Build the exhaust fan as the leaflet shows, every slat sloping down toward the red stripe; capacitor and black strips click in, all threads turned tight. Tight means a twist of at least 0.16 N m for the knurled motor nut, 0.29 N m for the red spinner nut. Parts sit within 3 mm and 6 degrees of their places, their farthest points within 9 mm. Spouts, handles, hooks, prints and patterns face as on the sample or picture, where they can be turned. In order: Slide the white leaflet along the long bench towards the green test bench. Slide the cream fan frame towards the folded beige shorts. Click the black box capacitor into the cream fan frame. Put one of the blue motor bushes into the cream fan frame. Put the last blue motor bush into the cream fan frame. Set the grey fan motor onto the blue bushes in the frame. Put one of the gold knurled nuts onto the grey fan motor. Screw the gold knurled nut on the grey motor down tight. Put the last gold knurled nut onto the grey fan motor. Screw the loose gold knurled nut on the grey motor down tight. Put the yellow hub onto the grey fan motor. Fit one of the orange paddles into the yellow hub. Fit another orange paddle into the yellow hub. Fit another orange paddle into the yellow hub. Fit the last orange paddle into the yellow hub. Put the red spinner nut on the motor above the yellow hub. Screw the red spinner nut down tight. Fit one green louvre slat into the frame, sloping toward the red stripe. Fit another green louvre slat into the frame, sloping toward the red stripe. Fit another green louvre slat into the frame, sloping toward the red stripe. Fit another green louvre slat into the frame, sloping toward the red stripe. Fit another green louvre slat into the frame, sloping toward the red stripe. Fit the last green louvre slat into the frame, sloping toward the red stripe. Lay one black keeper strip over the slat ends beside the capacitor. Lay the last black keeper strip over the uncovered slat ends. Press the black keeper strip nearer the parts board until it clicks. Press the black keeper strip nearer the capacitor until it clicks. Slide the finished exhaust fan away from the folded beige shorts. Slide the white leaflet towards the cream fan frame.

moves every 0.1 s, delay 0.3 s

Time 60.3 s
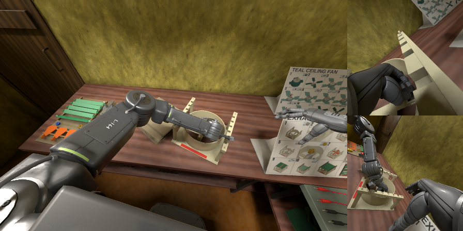C549 R595586307476595517454473585081t513490603i518589604m503590605r489590602l476588586e625560207 L555645339517599499465505406008t508473604i520454605m504451604r491464547l482465543e469573318 E514549

L499503501
hold
L500501500
L501500500
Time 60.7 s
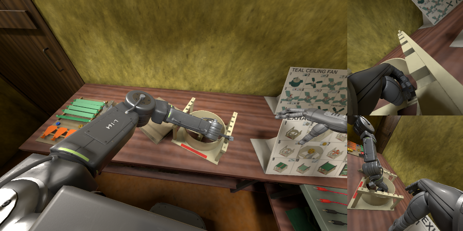C549 R595586307476595517454473585081t513490603i518589604m503590605r489590602l476588586e626560208 L555646340517599499465505406008t508473604i520454605m506451604r491464547l482465543e469574318 E514549

L501501501
L501500500
L502499499
L501500498
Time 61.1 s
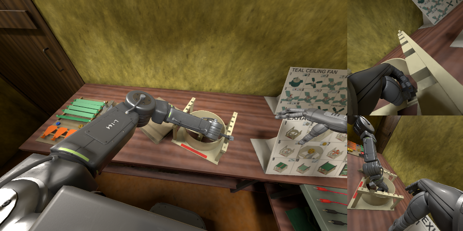C549 R595586307476595517454473585081t513490603i518589604m503590605r489590602l476588586e626560208 L556646340517599499465505406007t508473603i520455605m507451604r491464547l482465543e470574318 E514549

L501499497
L500499496
L499500496
L499501498t513462478m497521487
